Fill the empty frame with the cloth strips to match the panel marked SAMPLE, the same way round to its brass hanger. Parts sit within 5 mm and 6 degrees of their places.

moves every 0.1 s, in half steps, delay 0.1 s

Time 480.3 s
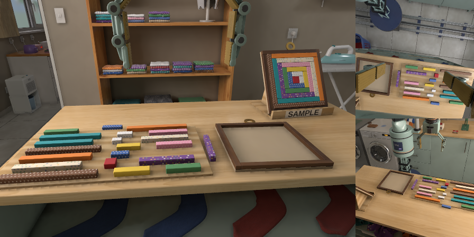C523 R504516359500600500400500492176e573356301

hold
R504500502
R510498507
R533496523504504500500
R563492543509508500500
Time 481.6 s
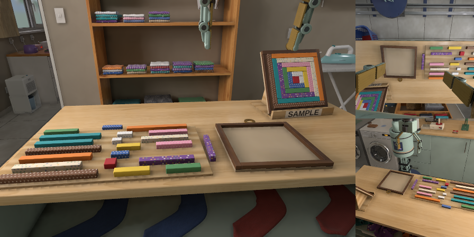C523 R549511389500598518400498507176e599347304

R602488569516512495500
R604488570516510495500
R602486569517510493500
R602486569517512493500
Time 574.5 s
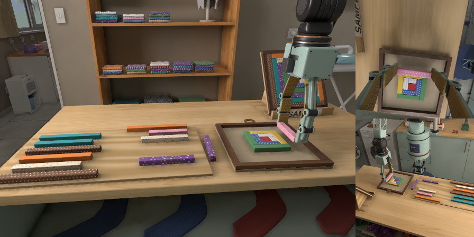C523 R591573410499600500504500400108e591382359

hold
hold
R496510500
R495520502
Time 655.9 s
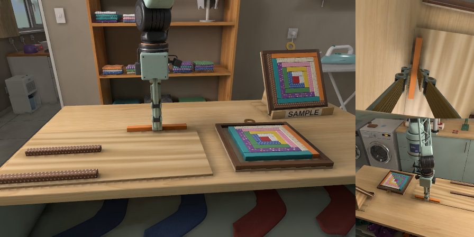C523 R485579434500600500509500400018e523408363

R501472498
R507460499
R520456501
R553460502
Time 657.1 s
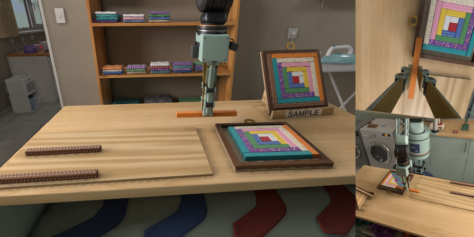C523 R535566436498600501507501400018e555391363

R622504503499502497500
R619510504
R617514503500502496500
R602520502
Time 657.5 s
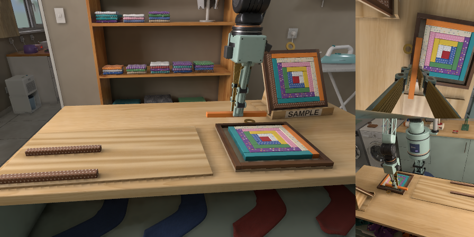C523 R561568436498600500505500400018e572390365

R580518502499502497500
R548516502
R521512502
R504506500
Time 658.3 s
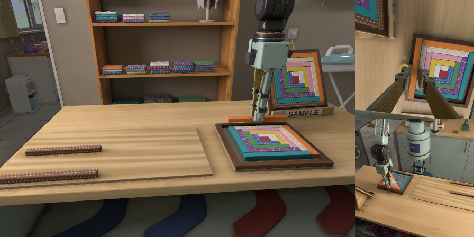C523 R573572437500600500504500400018e578392367

R498500499
R498506499
R498512499
R498514499
R501512498
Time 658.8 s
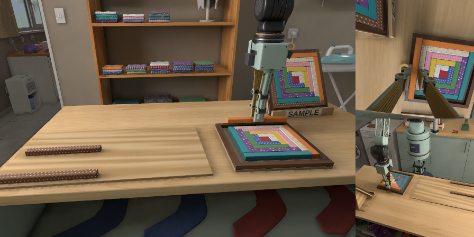C523 R572573436500600500504500400018e578393368

R502508496
R502506496
R499504497
R499502497
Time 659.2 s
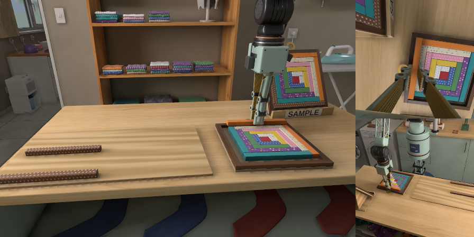C523 R573575436500600500504500400018e578394369

hold
R500502500
R500504500
R500504500
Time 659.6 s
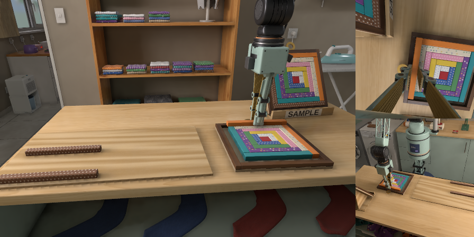C523 R572575436500600500504500400018e578394369

R503504499
hold
R502504501
R502502501500500500510
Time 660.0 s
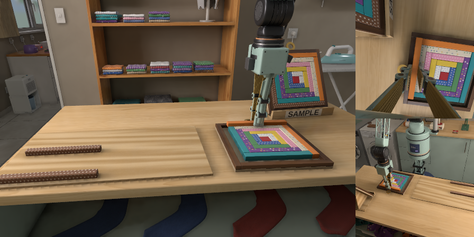C523 R573576436500600500504500400018e578394369

R500500500500500500507
hold
hold
hold
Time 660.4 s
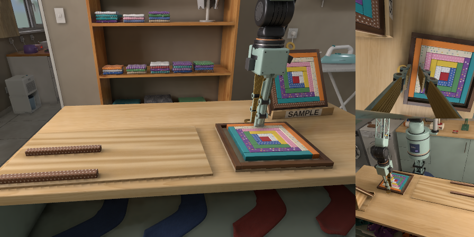C523 R573576436500600500504500400026e578394369

hold
R500492500
R500482500
R492472498
R479468496500500500504
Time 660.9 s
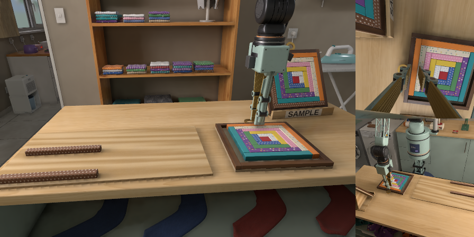C523 R572573435500600500504500400026e578392367

R446470487
R413478477
R388488473
R380494471498498499500
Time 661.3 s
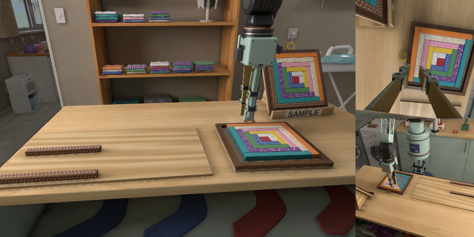C523 R556568432500600501504501400030e567388363

R379496468
R379498469
R378500470
R377500469
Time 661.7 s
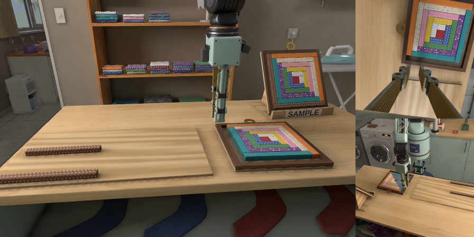C523 R530567425501600500505500400030e550388358

R377500469
R378500470500498504500
R378500470
R378502470
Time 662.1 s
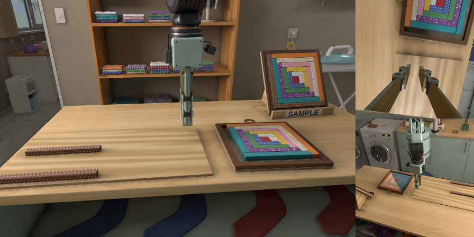C523 R503567418501600500506500400030e534389353

R378502470499498502500
R378502470
R377500469
R379498469500498504500
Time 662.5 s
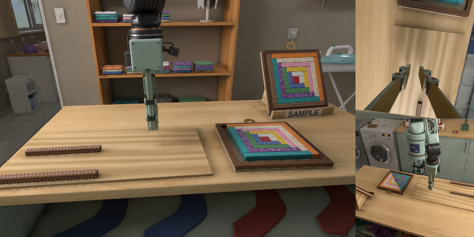C523 R477567412502600500507500400030e517393347

R378500470
R378502470
R378504470
R378504470
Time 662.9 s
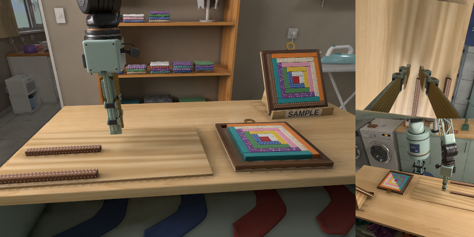C523 R451567405502600500507500400030e503399342

R378508470500498504500
R382512472
R399516474
R420516480
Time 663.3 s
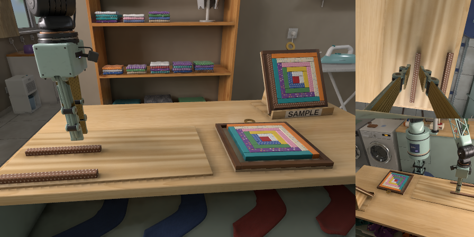C523 R426570399502600500508500400030e489408336

R452514489
R478508495
R496504500
hold
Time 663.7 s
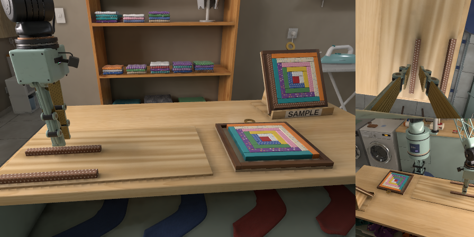C523 R419572397501600500508500400030e485411335

hold
R502510501
R502518501
R499526502
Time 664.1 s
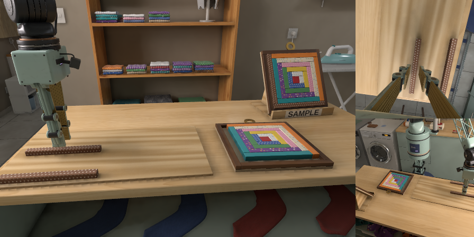C523 R420574397500600500508500400030e485412336

R500524500
R500520500
R500514500
R500508500
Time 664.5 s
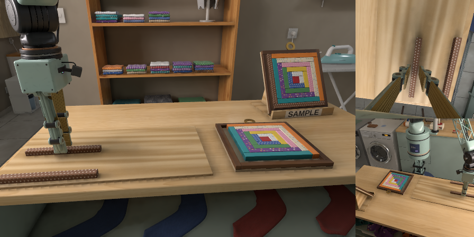C523 R419578397500600500508500400030e484415337

R500506500
hold
R500500500500500500481
hold
hold
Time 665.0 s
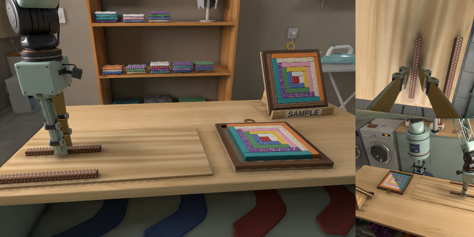C523 R420579397500600500508500400030e484415337

hold
hold
hold
R500498500
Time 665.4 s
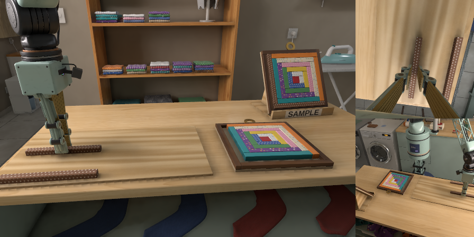C523 R420579397500600500508500400018e484415337

R500488500
R502474501
R509460500500502500500
R521454502498508499500
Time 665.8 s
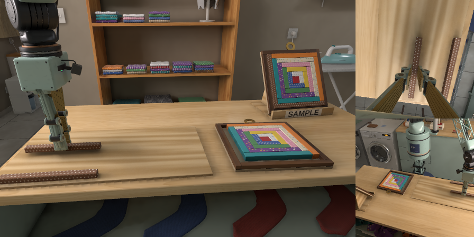C523 R420574398499600500508501400018e485411336

R559458507498522499500
R595468512498536499500
R622480512498544499500
R630488514499548497500
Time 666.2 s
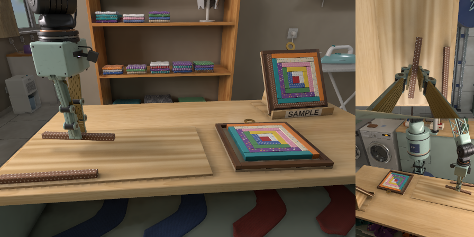C523 R438567399498600501484501401018e497399337

R634496514497548496500
R634498514497548496500
R633500515497548496500
R632500513498550495500
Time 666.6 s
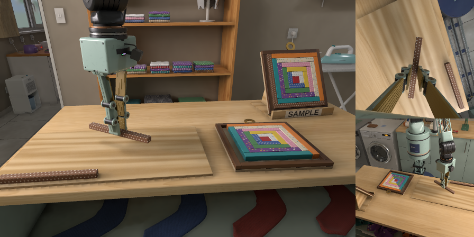C523 R467566402498600501450500414018e513390342

R632500513498550495500
R632500513498548495500
R633500515497548496500
R633500515499550497500
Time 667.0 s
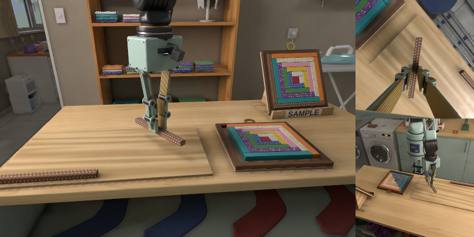C523 R495566405499600500422499438018e529384346

R633502515499550497500
R633504515500548496500
R634512514498548495500
R630516514498548495500
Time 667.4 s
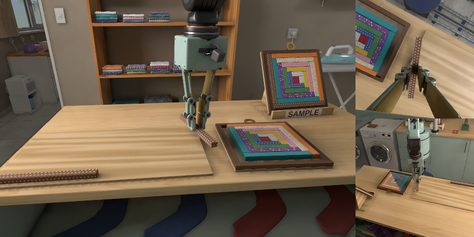C523 R524567408498600500405498470018e547381351

R612518514500542496500
R587518510500532496500
R553518506500518496500
R525514504500508496500
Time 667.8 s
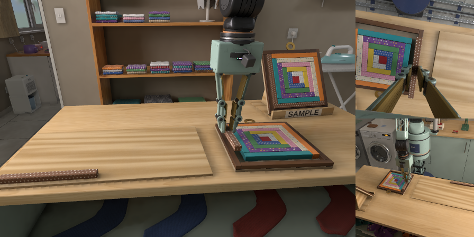C523 R543571410498600500400498494018e558382356

hold
hold
hold
hold
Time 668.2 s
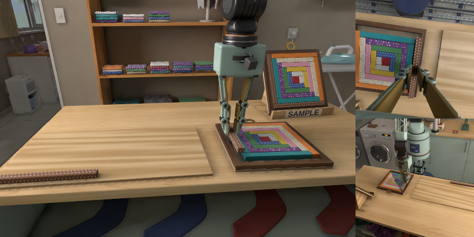C523 R544571410500600500400500495018e558383356

R502506501
R502512501
R502514501
R502512501
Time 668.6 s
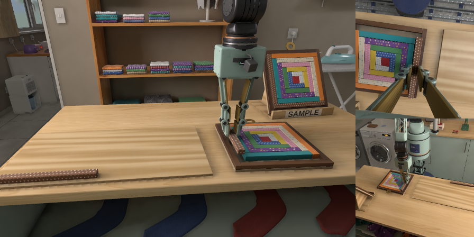C523 R544574410500600500400500495018e558384358

R502508501
R502506501
R503502499
R504500500
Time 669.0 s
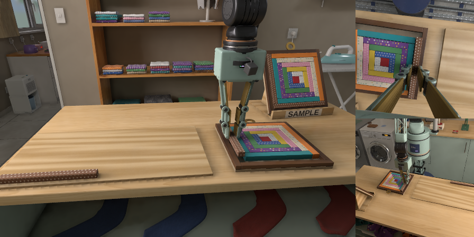C523 R545575410500600500400500495018e558385358

R503502499
hold
R500506500
R500506500
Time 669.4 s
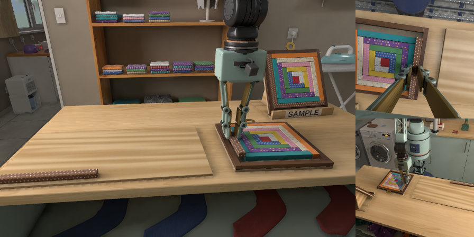C523 R545575410500600500400500495018e558386359

R499506502
R501502503
R501500503
R500500500500500500510
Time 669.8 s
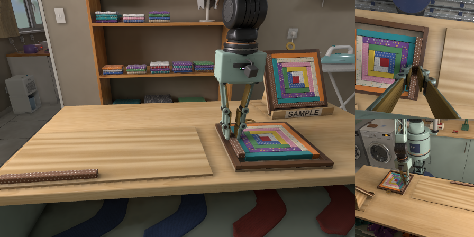C523 R545576411500600500400500495018e558386359

R500502500500500500507
hold
R500500500
hold
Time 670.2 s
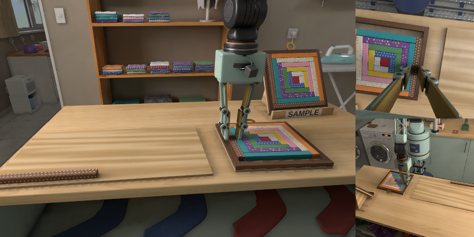C523 R545576411500600500400500495026e558386359

hold
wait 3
R500490500
R498480499
R492472498500498500500
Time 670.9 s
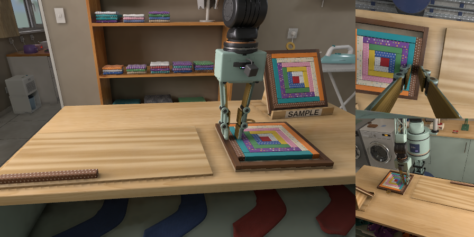C523 R545574411500600500400500495026e558385358

R480470495500494500504
R448472483500480500500
R417476469500468500500
R395488461500460500500
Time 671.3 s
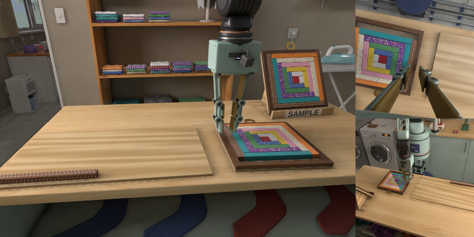C523 R535568407500600501402500482030e552381352

R386494459500456500500
R383496457499456502500
R383498457497456501500
R385500458497456501500
